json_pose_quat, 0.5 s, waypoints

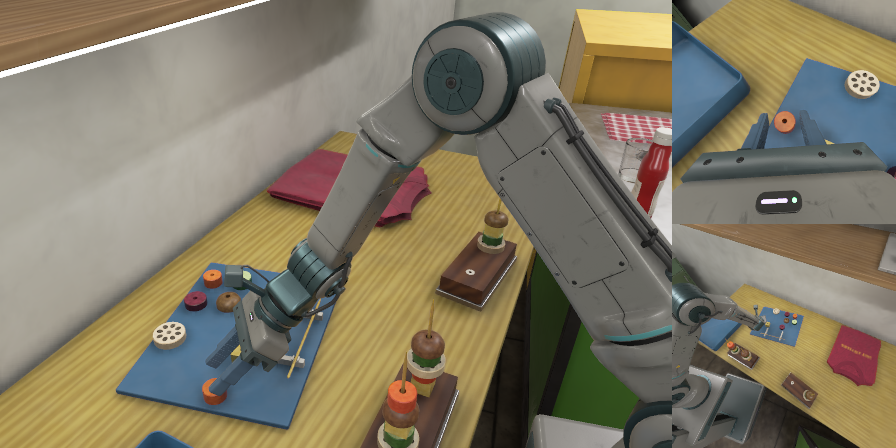R 609 -118 58, 61 36 -71, 50 -87 -1, 44. Base. Camera 312 374 657, 20 -82 -53, -97 -23 0
{"arm": {"position": [0.609, -0.118, 0.058], "rotation": [0.105, -0.893, -0.237, -0.369], "gripper": 0.044}, "base": [0.000, 0.000, 0.000]}

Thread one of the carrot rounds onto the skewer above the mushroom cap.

{"arm": {"position": [0.616, -0.114, 0.029], "rotation": [0.104, -0.893, -0.236, -0.369]}}
